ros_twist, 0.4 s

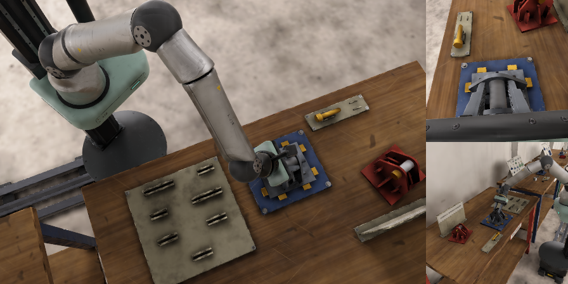R 683 200 93, 33 62 -71, 88 -48 0, 34. Camera 693 -165 1045, -21 27 -94, 77 63 0

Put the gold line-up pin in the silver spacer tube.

twist: {linear: {x: -0.016, y: -0.024, z: 0.073}, angular: {x: 0.00, y: 0.00, z: 0.00}}
gripper: {position: 0.044}
